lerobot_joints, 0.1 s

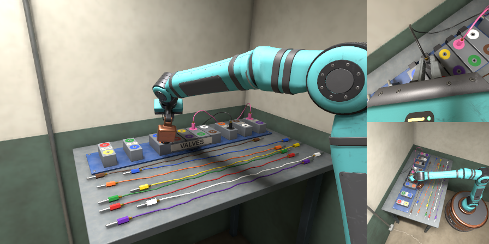R joints -11 13 92 -37 46 -122, 902 64 128, 60 -32 -73, -47 -88 0, 14. Base. Camera 11 512 452, 82 -48 -32, -50 -86 0
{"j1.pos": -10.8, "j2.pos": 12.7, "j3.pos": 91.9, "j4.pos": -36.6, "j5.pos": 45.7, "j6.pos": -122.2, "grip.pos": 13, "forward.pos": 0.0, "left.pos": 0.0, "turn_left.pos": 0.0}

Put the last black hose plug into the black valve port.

{"j1.pos": -10.8, "j2.pos": 12.6, "j3.pos": 92.2, "j4.pos": -36.6, "j5.pos": 45.5, "j6.pos": -122.1, "grip.pos": 0, "forward.pos": 0.1, "left.pos": 0.0, "turn_left.pos": 0.0}
